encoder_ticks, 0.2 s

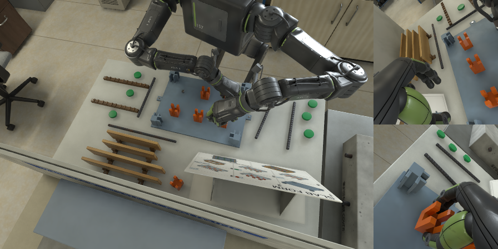R joints 74 -2 -89 105 77 -58 -3, 230 194 49, -1 0 -100, -33 94 0, 31, tips 15 22 124, 23 68 125, 7 68 125, -10 43 56, -22 42 51. L joints 81 76 -63 116 109 -72 -21, 401 264 193, 0 -1 -100, -50 87 0, 49, tips 15 -15 124, 24 -79 125, 7 -79 125, -10 -40 66, -21 -39 59. Torso joints 350. Base. Camera 740 435 916, -31 -33 -89, -59 80 -9
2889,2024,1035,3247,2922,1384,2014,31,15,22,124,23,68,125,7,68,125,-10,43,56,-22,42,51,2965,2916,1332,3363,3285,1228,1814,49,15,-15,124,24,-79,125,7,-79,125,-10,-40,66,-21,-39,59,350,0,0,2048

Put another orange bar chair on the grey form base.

2880,2021,1032,3235,2932,1383,2012,16,17,40,120,23,58,123,6,62,123,-10,43,56,-21,42,51,2965,2916,1332,3363,3285,1228,1814,50,15,-15,124,24,-79,125,7,-80,125,-10,-40,65,-21,-39,59,350,0,0,2048
